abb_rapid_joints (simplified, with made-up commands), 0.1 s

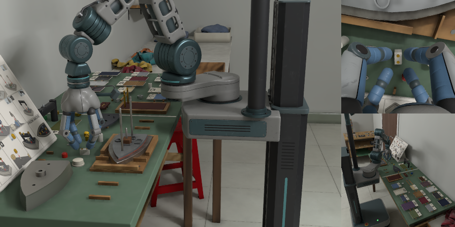R joints -42 -3 17 119 0 44 -10, 419 349 40, 0 0 -100, 57 82 0, 34, tips 0 -27 158, 26 0 157, 0 26 157, -26 0 157. Torso joints 581. Base. Camera -12 1470 493, 15 -94 -31, -99 -15 -2
MoveAbsJ [-42.0,-3.5,16.8,119.3,0.2,44.0,-10.0], v10, fine, tool0;
g_MoveTo 34.2;
Set_thumb [0.0,-26.8,157.6];
Set_index [26.2,0.0,157.3];
Set_middle [0.0,26.4,157.2];
Set_ring [-26.4,0.0,157.1];
Set_torso [580.9];
Set_base [0.0,0.0,0.0];

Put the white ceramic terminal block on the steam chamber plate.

MoveAbsJ [-42.0,-3.6,18.5,119.9,0.2,41.6,-9.9], v100, fine, tool0;
g_MoveTo 34.7;
Set_thumb [0.0,-27.1,157.8];
Set_index [26.6,0.0,157.4];
Set_middle [0.0,26.6,157.5];
Set_ring [-26.8,0.0,157.3];
